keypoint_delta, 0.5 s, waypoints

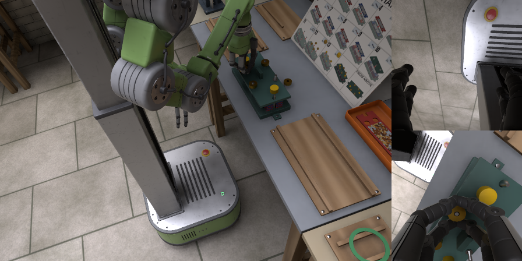R 57 717 807, 1 100 0, 65 0 76, 0, tips 20 -2 145, 18 4 145, -18 3 145, -18 -3 146. L -251 1076 952, -27 96 5, 28 12 -95, 126, tips 18 74 147, 18 -74 147, -18 -74 147, -18 74 147. Base. Camera 1601, -12 78 61, 99 15 0

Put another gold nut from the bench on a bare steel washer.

R500501500494500506504500493t499506496i500489494m500490495r500512493 L500500500500500500500500500 B500500500
